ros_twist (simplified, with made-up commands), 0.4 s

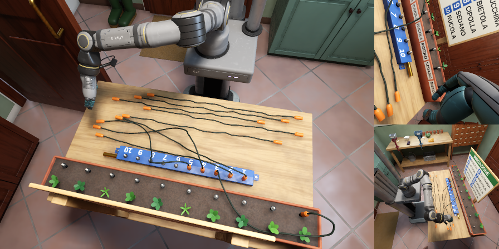R 447 -377 178, 15 -39 -91, 95 30 3, 12, tips 13 22 104, 13 57 105, 5 37 62. Base. Camera 780 77 892, -40 -12 -91, -20 98 -4

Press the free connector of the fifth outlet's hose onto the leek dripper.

twist: {linear: {x: -0.006, y: -0.021, z: -0.195}, angular: {x: -0.27, y: -0.04, z: 0.07}}
gripper: {position: 0.012}
thumb: {thumb_x: 0.000, thumb_y: 0.000, thumb_z: 0.000}
index: {index_x: 0.000, index_y: 0.000, index_z: 0.000}
middle: {middle_x: 0.000, middle_y: 0.000, middle_z: 0.000}
cmd_vel: {linear: {x: 0.000, y: 0.000}, angular: {z: 0.000}}
